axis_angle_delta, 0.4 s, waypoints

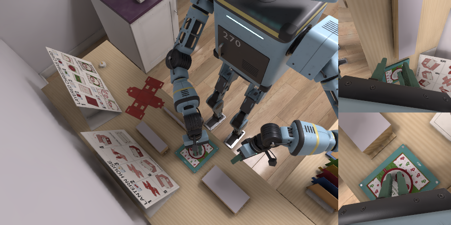R 478 131 837, 21 37 -90, 87 -50 0, 14. L 395 288 922, 50 -16 -85, 81 -26 53, 40. Camera 705 331 1974, -22 -36 -91, -73 68 -10

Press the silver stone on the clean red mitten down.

right position: -0.5 -1.0 3.5; rotation: -0.11 0.96 -0.24 0.1; gripper: 5.5
left position: 0.0 0.0 0.0
